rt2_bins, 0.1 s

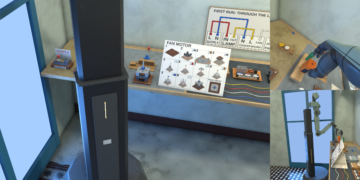R 444 -182 251, 0 0 -100, 87 -49 0, 62, tips 19 15 149, 30 97 150, 8 97 150, -13 49 80. Base. Camera -1432 219 1183, 78 -24 -58, -28 -96 1

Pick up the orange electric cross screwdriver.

0 127 127 124 128 128 128 117 128 128 128 128 128 128 128 128 128 128 128 128 128 128 128
